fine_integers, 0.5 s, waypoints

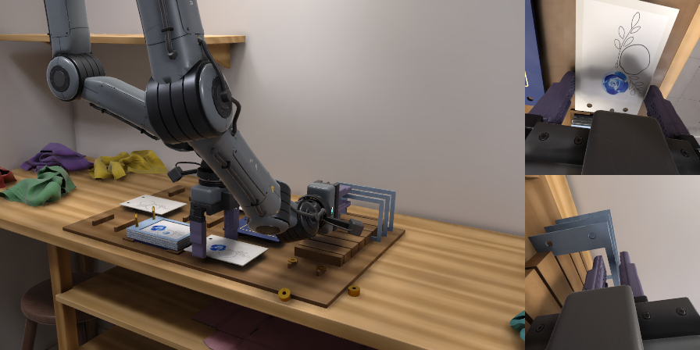R 498 -119 98, 89 45 -4, 3 2 100, 21. L 222 -67 31, -2 -1 -100, -89 -45 3, 94. Base. Camera -214 -990 452, 49 83 -27, 86 -51 0
49781,-11887,9758,9664,15821,15234,2098,22211,-6692,3132,26600,-16277,-192,9400,0,0,0

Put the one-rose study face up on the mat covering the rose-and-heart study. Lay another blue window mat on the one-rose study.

50100,-11686,9685,9758,15849,15258,0,22342,-6655,2906,26778,-16374,-61,8500,-16,-17,2
